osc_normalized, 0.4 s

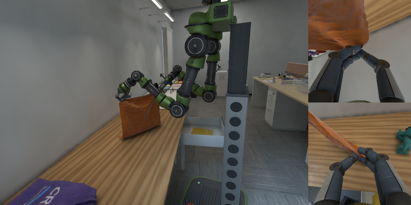R 493 -104 1112, 66 26 -71, 31 -95 -6, 0, tips 0 -5 146, 12 4 147, -12 1 146. L 645 224 1113, 59 -27 -76, 48 88 6, 0, tips 0 3 145, 12 -5 146, -12 -4 146. Base. Camera -142 1185 1411, 45 -85 -27, -89 -45 -6

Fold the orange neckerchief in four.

[-0.220, 0.102, -0.254, -0.038, 0.048, 0.022, 1.00, 0.000, 0.000, 0.000, 0.000, 0.000, 0.000, 0.000, 0.000, 0.000, -0.225, 0.103, -0.252, 0.032, 0.081, 0.001, 1.00, 0.000, 0.000, 0.000, 0.000, 0.000, 0.000, 0.000, 0.000, 0.000, 0.000, 0.000, 0.000]
